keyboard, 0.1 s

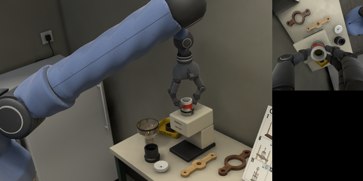R 120 762 1381, -1 100 0, -99 -1 -15, 39, tips 0 -30 176, 15 31 178, -15 31 178. Camera 1008, -5 45 89, 99 12 0

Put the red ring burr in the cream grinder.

> f1 x15
